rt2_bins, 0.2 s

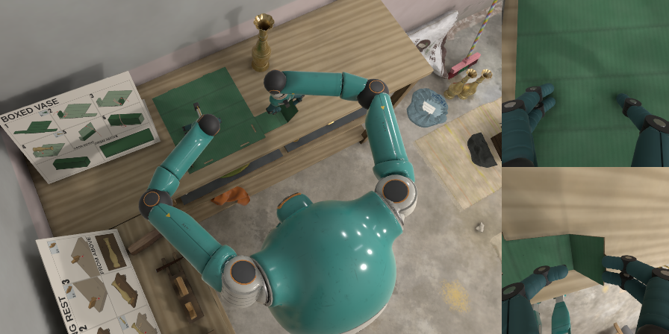R 524 -199 67, 0 -30 -95, -2 -95 30, 43, tips 0 -32 129, 12 29 129, -12 29 129. L 613 112 22, 43 0 -90, -10 -99 -5, 92, tips 0 56 145, 12 -54 147, -12 -53 147. Base. Camera 33 246 1325, 26 -16 -95, -47 -88 3

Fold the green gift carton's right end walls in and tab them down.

0 128 115 125 152 125 130 175 128 128 128 128 129 129 128 128 129 128 128 128 128 128 128 61 128 128 128 128 128 128 128 128 128 128 128 128
